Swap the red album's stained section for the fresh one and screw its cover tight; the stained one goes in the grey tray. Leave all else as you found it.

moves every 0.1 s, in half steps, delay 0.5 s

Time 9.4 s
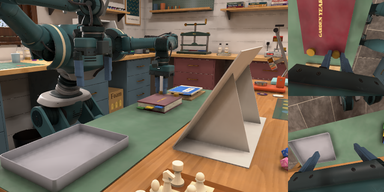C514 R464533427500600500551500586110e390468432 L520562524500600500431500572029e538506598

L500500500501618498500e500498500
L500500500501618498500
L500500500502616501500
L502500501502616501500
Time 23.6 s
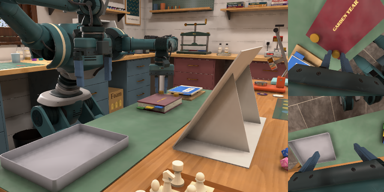C514 R464533427500600500551500586110e390467432 L520562524500600500400500506029e538509598

L500500500500384500500
L500500500499382502500e501498503
L500500500500382500500
L502500501500382500500
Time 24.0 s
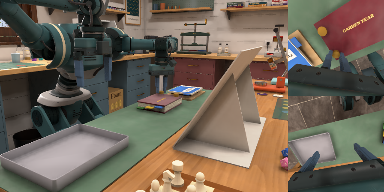C514 R464533427500600500551500586110e390467432 L520562524500600500409500459023e538509598

L502500501498384499500e501498503
L502500501500384500500
L500500500500382500500e501496498
L500500500500382500500
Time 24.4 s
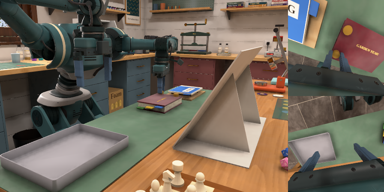C514 R464533427500600500551500586110e390467432 L520562524500600500474500403023e538509598

L499500502500384500500
L499500502500384500500e502498501
L500500500500384500500
L500500500500382500500
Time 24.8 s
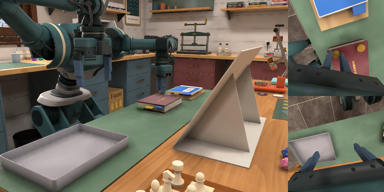C514 R464533427500600500551500586110e390467432 L520562524500600500559500419023e538509598

Re499500502 L500500500500382500500e499496502
L500500500500384500500
L500500500500382500500
L500500500498382499500
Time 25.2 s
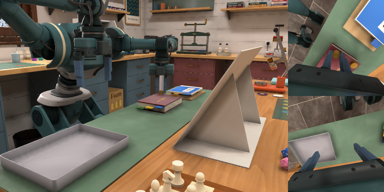C514 R464533427500600500551500586110e390467432 L520562524500600500600500495023e538509598

L500500500498384499500e499494502
L500500500500384500500
L500500500500382500500
L500500500500382500500
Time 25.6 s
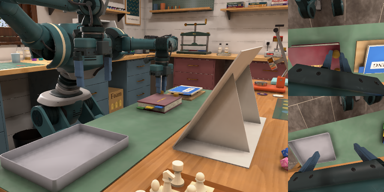C514 R464533427500600500551500586110e390467432 L520562524500600500566500575023e538508598

L500500500500384500500e501498503
L500500500498400499510
L500500500498482499506
L500500500500570500500
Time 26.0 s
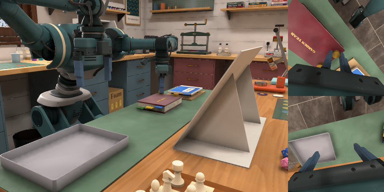C514 R464533427500600500551500586110e390467432 L520562524500600500483500599023e538508598

L500500500502610501500e500496500
L500500500500618500500
L500500500500618500500
L500500500500618500500
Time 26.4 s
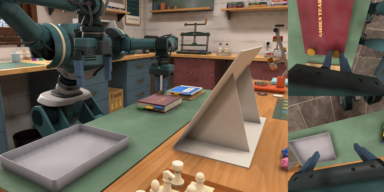C514 R464533427500600500551500586110e390467432 L520562524500600500421500562028e538508598

L500500500500618500500e500500500
L500500500502618501500
L500500500501618498500
Re499500502 L500500500500618500500e500498500
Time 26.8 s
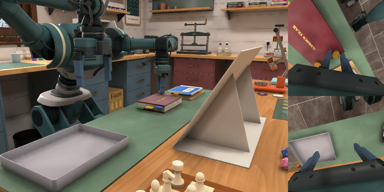C514 R464533427500600500551500586110e390467432 L520562524500600500491500600029e538508598

L500500500500618500500
L500500500500618500500
L500500500501618498500
L500500500501618498500e501498498
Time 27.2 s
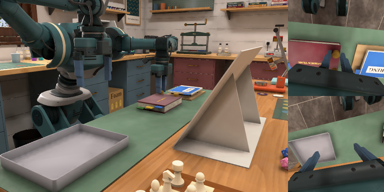C514 R464533427500600500551500586110e390466432 L520562524500600500572500569029e538508598

L500500500500618500500
L500500500502618501500
L500500500503616499500e502500497
L500500500500618500500
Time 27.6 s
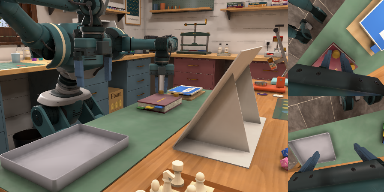C514 R464533427500600500551500586110e390466432 L520562524500600500597500476029e538509598

L500500500500618500500
L500500500500600500490e501498498
L500500500500518500500
L500500500500430500500
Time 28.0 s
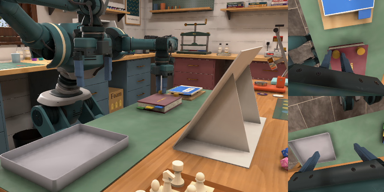C514 R464533427500600500551500586110e390466432 L520562524500600500552501414029e538509598

L500500500498390499500e501498503
L500500500498382499500
L500500500500382500500e501496498
L500500500500382500500
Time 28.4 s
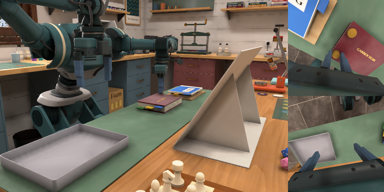C514 R464533427500600500551500586110e390467432 L520562524500600500480500402024e538509598

L500500500500382500500
L500500500499382502500e502498501
L500500500498382499500
L500500500500382500500
